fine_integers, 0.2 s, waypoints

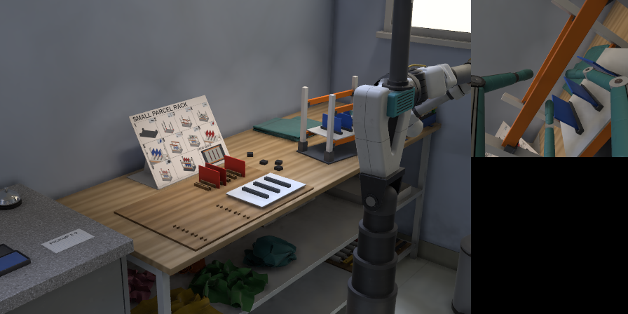R 440 -645 220, 96 -28 2, 2 -1 -100, 58, tips 0 -36 200, 30 18 200, -31 18 199. Base. Camera -753 1614 945, 60 -72 -36, -77 -64 0
44045,-64526,22034,-10541,13963,-14330,5821,0,-3588,19972,3042,1790,19969,-3061,1767,19949,0,0,0

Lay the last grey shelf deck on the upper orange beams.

41487,-63767,22086,-10549,14033,-14266,5844,0,-3595,19973,3071,1794,19975,-3047,1783,19953,-1,33,1
